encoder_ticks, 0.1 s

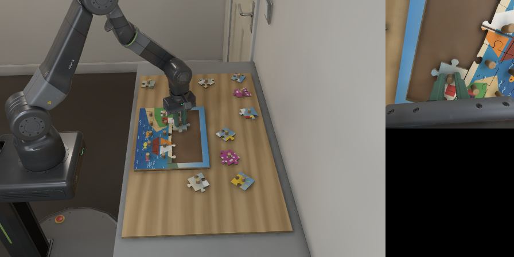R joints -25 47 90 0 43 92, 530 153 37, 0 0 -100, -92 -39 0, 18. Torso joints 506. Base. Camera 521 -913 975, 4 74 -67, 100 -6 -1
1758,2578,3073,2053,2541,3099,18,506,0,0,2048

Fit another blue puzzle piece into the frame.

1758,2578,3073,2053,2541,3100,27,506,0,0,2048
